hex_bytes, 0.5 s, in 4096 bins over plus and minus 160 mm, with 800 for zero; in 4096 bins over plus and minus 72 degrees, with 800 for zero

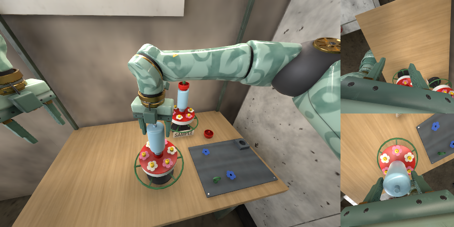R -48 285 265, -1 100 0, 99 1 -13, 69. L -340 225 219, 0 100 1, 31 -1 95, 60. Base. Head 0 38. Camera 541, 0 61 79, 100 0 0

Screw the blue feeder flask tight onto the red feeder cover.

8028078007FF7FE7F86F6800800800800800800752800800800800800
